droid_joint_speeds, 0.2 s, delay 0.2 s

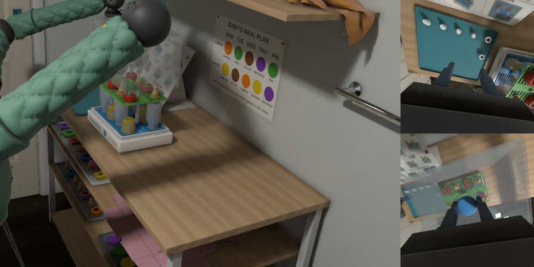R joints 127 1 -83 86 -69 95 -103, 596 292 444, 25 5 -97, 19 -98 0, 41. L joints -36 93 60 108 100 -111 35, 572 646 237, 0 0 -100, 22 -97 0, 58. Torso joints 475. Camera 257 -1306 798, 33 85 -42, 94 -31 10

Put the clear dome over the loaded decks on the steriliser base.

[0.00, -0.06, 0.01, -0.05, 0.00, 0.00, 0.01, 0.72, 0.00, 0.00, 0.00, 0.00, 0.00, 0.00, 0.00, 0.47, 0.000]
